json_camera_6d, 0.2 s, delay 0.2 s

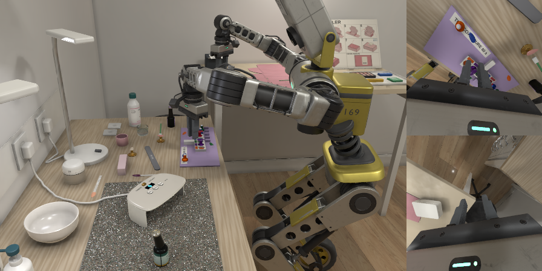R 82 -287 1577, 0 91 41, -62 32 -71, 35. L -35 -5 1205, 0 91 42, -58 -34 74, 16. Base. Camera 1314, 0 -91 -42
{"right": {"position": [0.082, -0.287, 1.577], "rotation": [0.782, 0.260, -0.566, -0.623, 0.322, -0.713], "gripper": 0.035}, "left": {"position": [-0.035, -0.005, 1.205], "rotation": [-0.815, 0.241, -0.527, -0.579, -0.342, 0.740], "gripper": 0.016}, "base": [0.000, 0.000, 0.000]}

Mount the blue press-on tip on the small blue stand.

{"right": {"position": [0.082, -0.287, 1.577], "rotation": [0.782, 0.261, -0.566, -0.623, 0.322, -0.713], "gripper": 0.035}, "left": {"position": [-0.054, 0.005, 1.184], "rotation": [-0.413, 0.380, -0.828, -0.911, -0.175, 0.374], "gripper": 0.016}, "base": [0.000, 0.000, 0.000]}
